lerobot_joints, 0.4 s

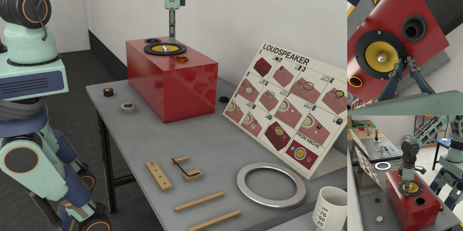R joints -29 40 -14 83 10 58 38, 566 190 228, 0 -1 -100, 43 90 -1, 16. Torso joints 396. Base. Camera 16 -979 549, 38 80 -47, 90 -43 0
{"j1.pos": -29.1, "j2.pos": 40.3, "j3.pos": -14.2, "j4.pos": 82.8, "j5.pos": 10.2, "j6.pos": 58.5, "j7.pos": 38.3, "grip.pos": 11, "t1.pos": 395.9, "forward.pos": 0.0, "left.pos": 0.0, "turn_left.pos": 0.0}

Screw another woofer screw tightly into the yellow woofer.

{"j1.pos": -20.5, "j2.pos": 39.6, "j3.pos": -1.3, "j4.pos": 82.8, "j5.pos": 0.6, "j6.pos": 57.8, "j7.pos": -9.3, "grip.pos": 11, "t1.pos": 395.8, "forward.pos": -0.1, "left.pos": -0.2, "turn_left.pos": 0.0}
